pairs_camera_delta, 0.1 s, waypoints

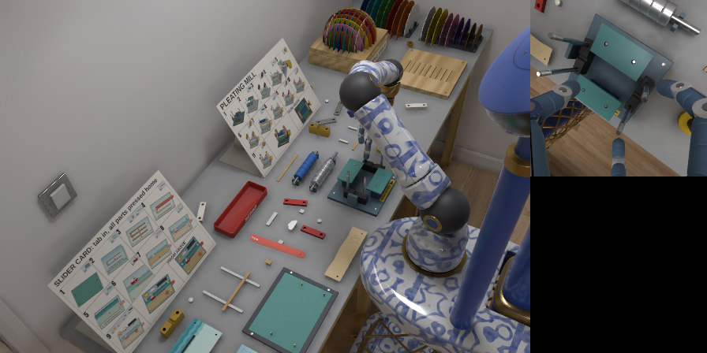R 340 -89 1618, -8 85 52, 51 -41 75, 99, tips 0 -57 146, 50 29 147, -50 29 147. Base. Camera 1290, -9 -67 -73

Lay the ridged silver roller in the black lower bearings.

position x=-7 y=-24 z=-26 rotation rx=-0.3 ry=+0.0 rz=-0.1 grip=-21 thumb thumb_x=+0 thumb_y=+11 thumb_z=+0 index index_x=-11 index_y=-6 index_z=+0 middle middle_x=+11 middle_y=-6 middle_z=+0 | base forward=+0 left=+0 turn_left=+0.0
